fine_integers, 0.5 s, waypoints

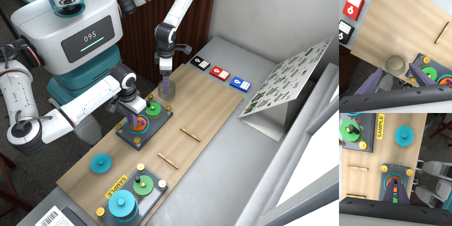R 370 -46 104, 0 -1 -100, -100 -8 0, 10. L 318 201 96, 0 0 -100, 67 -74 0, 97. Base. Camera 820 -324 909, -38 42 -82, 73 68 0
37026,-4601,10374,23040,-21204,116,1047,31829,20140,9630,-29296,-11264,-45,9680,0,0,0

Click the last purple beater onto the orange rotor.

37038,-4713,9384,23204,-21383,-293,47,31830,20157,9660,-29296,-11265,-37,9680,-4,3,1
